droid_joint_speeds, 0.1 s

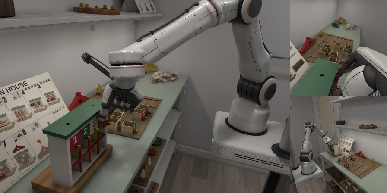R joints -50 29 89 -71 101 131, 561 320 1064, 42 -1 -91, -1 -100 0, 25, tips 21 35 176, 21 98 178, 9 64 89, -14 61 79, -31 59 72. Torso joints 568. Base. Camera 232 948 1427, 27 -88 -38, -94 -32 7

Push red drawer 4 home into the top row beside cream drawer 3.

[0.00, 0.00, 0.00, 0.00, 0.00, 0.00, 0.93, 0.000, 0.000, 0.000, 0.000, 0.000, 0.000, 0.000, 0.000, 0.000, 0.000, 0.000, 0.000, 0.000, 0.000, 0.000, 0.000, 0.000, 0.000, 0.00]
